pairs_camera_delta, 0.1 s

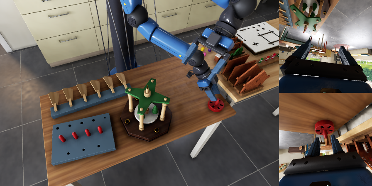R 368 11 894, 55 74 40, 53 -67 51, 38. L 195 -82 612, -50 82 29, 68 58 -45, 94. Base. Camera 1512, -1 -61 -79

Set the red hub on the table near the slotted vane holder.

R: position x=+1 y=+2 z=+1 | L: position x=+0 y=+0 z=+0 | base forward=+0 left=+0 turn_left=+0.0
